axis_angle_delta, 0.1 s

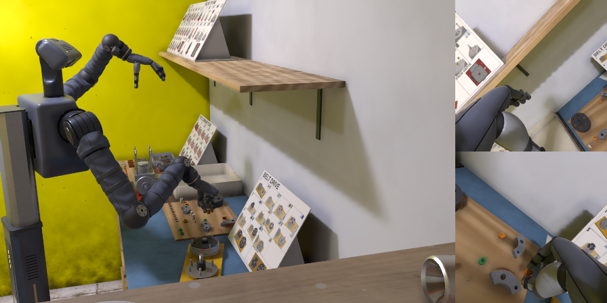R 521 -280 896, 0 0 -100, 93 -37 0, 3, tips 15 34 125, 15 61 125, 7 45 64, -10 43 57, -22 42 52. L 470 71 1373, 25 -6 -97, -85 46 -24, 96, tips 15 12 123, 21 -106 124, 4 -106 125, -13 -107 122, -28 -104 102. Camera -460 -1789 1609, 56 79 -26, 81 -58 -1

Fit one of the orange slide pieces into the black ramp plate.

right position: -3.1 -4.7 0.6; rotation: -0.12 0.11 0.99 3.6; gripper: 0.0; thumb: 0.1 0.9 -0.2; index: 0.1 -0.8 -0.2; middle: 0.0 0.0 0.0; ring: 0.0 -0.1 0.0; little: 0.0 0.0 0.0
left position: 0.0 0.0 0.0
